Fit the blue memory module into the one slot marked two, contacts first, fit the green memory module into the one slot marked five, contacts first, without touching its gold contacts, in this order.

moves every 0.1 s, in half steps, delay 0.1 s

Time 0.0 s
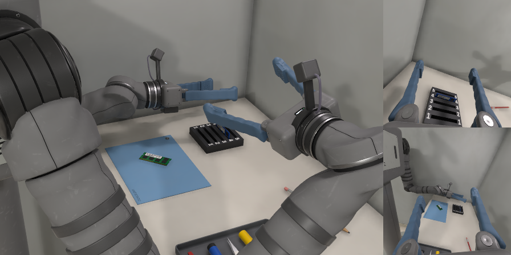C530 R522594443452507587580463547124e495645363 L524645545593507536536472411124e385661502

hold
R507494503496504499500 L489500494
R517486507493508497500 L470498484498500500500
R532476514485516493500 L443496469496498497500
R547468521477522492500 L417494454494498497500
R564464537469532490500e571448499 L395494441495498495500e399496421
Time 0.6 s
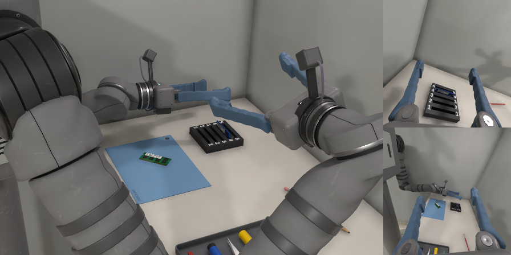C530 R528590446460517590583464543124e501642363 L514644539593507536537470412124e377661497

R577466557463540489461e580438507 L378494434493498495500
R579486585461552490500e573442520 L366496434493496493500
R575514608458560494476e563454531 L362500433493496493500
R560546624461566501500e542476545 L360506436493496493500
R541570628466570508500e526494558 L357512438493498495500
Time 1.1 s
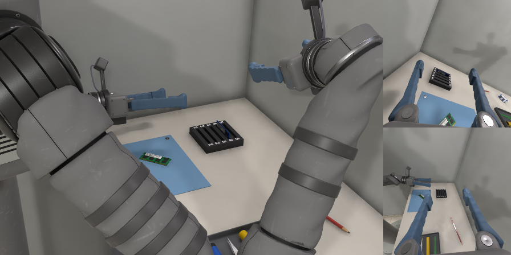C530 R542590463492543590593470522084e516630367 L488644527592505538537464414124e350655477

R521586626473572513500e513508561 L356520442493498495500
R505594621480574519500e514502552 L358528444493498493500
R496588603488566520500e517492538 L377534454493498493500
R491572580494552519500e522482523 L403534465495498495500
R490558563499538516500e537454499 L425534475497498495500
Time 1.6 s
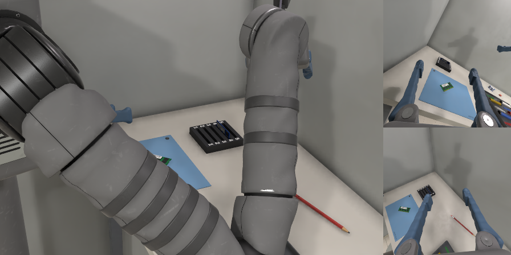C530 R544608487527558577596483479084e520629377 L461650516592504539537458417124e325634459

R489550555499532516500e559414481 L439534480497498495500
R488550551499530516500e578372474 L443534481
R487550544499528516500e583346483 L448536484496498497500
R488550540499526516500e575334500 L454540485496498497500
R489548537499524516500e565330523 L458542486496498497500
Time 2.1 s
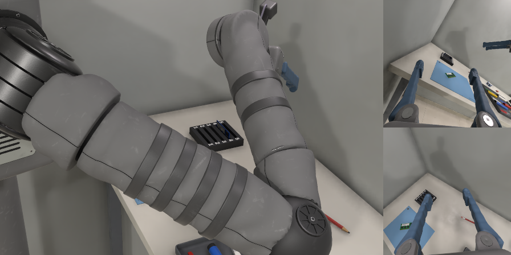C530 R542619499538562569590494457084e535604375 L448658512591503540537455419124e319625452

R491548537499524516500e552332545 L460542488
R491550537499524518500e538342566 L460544488496500497500
R486566550495534524500e526370611 L450566484496498497500
R478586571490544531500e509428654 L441594480495498495500
R468602590483552533500e491484686 L439612478493498495500
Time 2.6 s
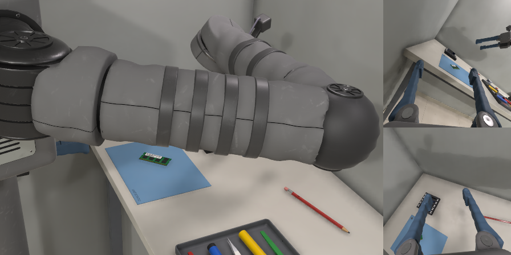C530 R539632510542570558577506436084e543575393 L437672509591501541537452420124e318622449

R461610598479552537500e470502698 L449610480493498495500
R457608596473548535500e452500695 L464592485
R456602589467544534500e439506682 L476570489496498499500
R458588580468536530500e431518656 L487542493
R460574568469528525500 L493520497498500500500
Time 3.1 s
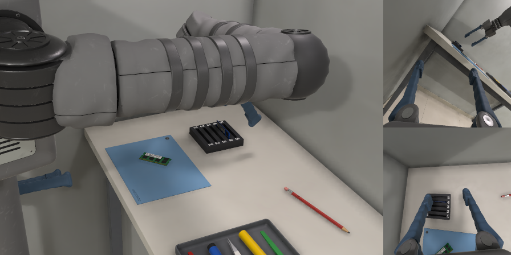C530 R530654529537589527550506413084e534577432 L431688506591501543537449422124e322627450

R468556551476518520500
R475540536483512515500
R486522522490506508500
hold
hold
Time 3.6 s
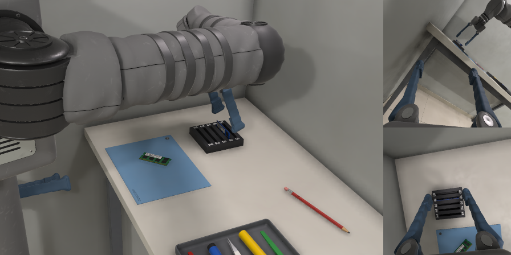C530 R526661536531594515543500410084e525580447 L430688506591501542536449422124e322627450

R500502500500500500500
hold
hold
R498510498500504500496
R494520497500506500494
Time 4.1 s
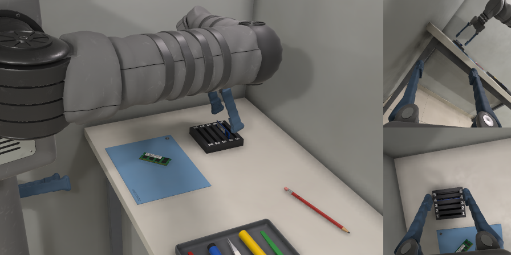C530 R526662536531594514542500409084e525581447 L430688506591501542536449422124e322627450

R494528497
R496526497
R498520498
hold
R500504500
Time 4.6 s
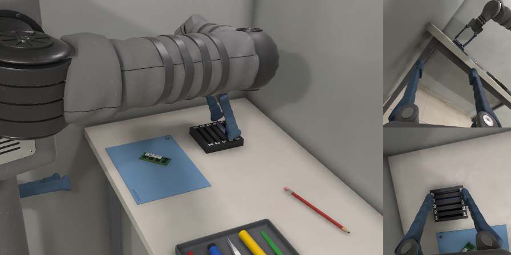C530 R525666535531594514540500409078e524584447 L430688506591501542536449422124e322627450

R502500500500500500482
hold
R500500500
hold
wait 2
R500486500
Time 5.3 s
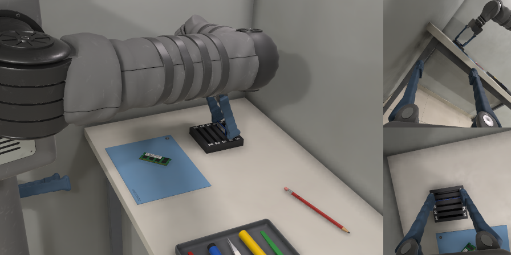C530 R526666535531594514540500409068e524584447 L430688506591501542536449422124e322627450

R500474500
R496464499
R489466494
R472474488
R461486482
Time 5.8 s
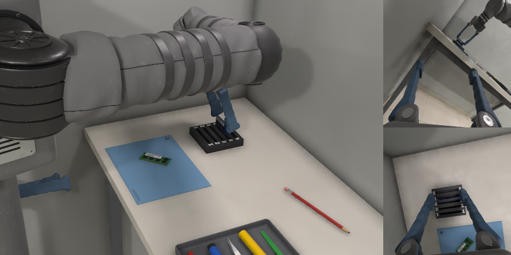C530 R523660534531594514540500409068e525580447 L430688506591501542536449422124e322627450

R457500481
R466508485
R479510492
hold
hold
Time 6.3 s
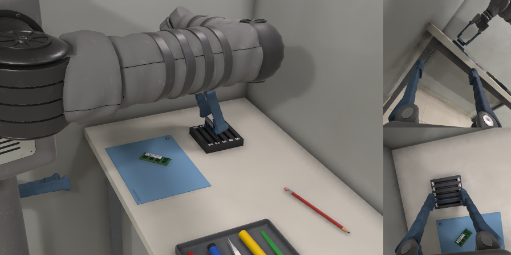C530 R517661532531594514540500408068e525580447 L430688506591501542536449422124e322627450

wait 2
R500504498
R500510498
R500514498
R500514500
R500514500
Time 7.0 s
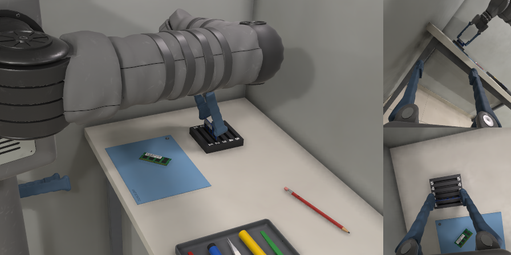C530 R517663531531594514540500408068e525581446 L430688506591501542536449422124e322627450

R500514500
R500516500
R500514500
R500512500
R500510500
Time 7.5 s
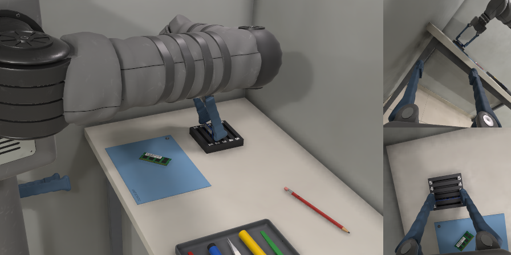C530 R517666531531594514540500409068e524583447 L430688506591501542536449422124e322627450

hold
hold
R500500500
R500498500500500500513
hold
hold
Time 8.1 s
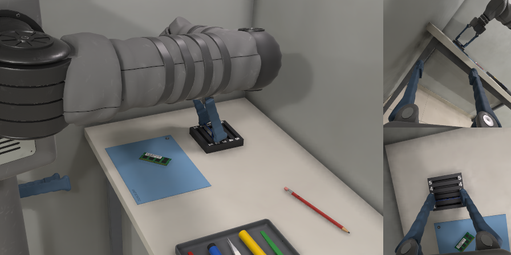C530 R517666531531594514540500409075e525583446 L430688506591501542536449422124e322627450

hold
hold
hold
R500482500
R496464499498498500500
R485454491493490503500
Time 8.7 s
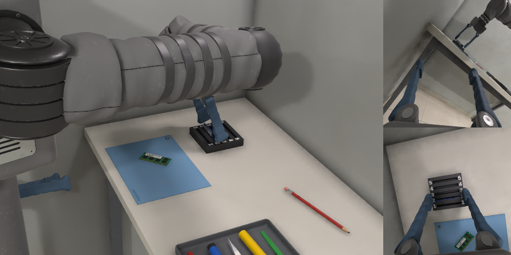C530 R517664531531594514541500409081e525581446 L430688506591501542536449422124e322627450

R469458480489478506487
R450468466482466509500
R432478452479458512500
R413490443477450516500
R405500435476444518500
